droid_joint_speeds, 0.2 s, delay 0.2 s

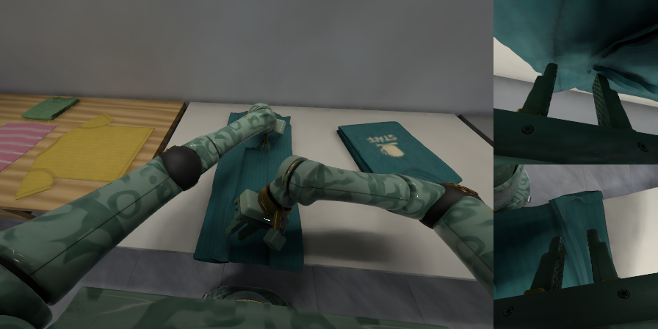R joints 68 28 -79 128 101 -78 109, 280 41 78, -27 57 -78, 0 80 59, 26. L joints 73 -10 -60 36 45 -50 41, 728 -67 34, 65 -30 -69, 36 93 -7, 40. Torso joints 280. Base. Camera 165 6 489, 62 5 -78, 8 -100 0

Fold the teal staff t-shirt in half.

[0.00, 0.00, 0.00, 0.00, 0.00, 0.00, 0.00, 0.76, 0.02, -0.01, 0.01, -0.03, 0.01, 0.01, -0.02, 0.61, 0.000, 0.000, 0.000, 0.00]
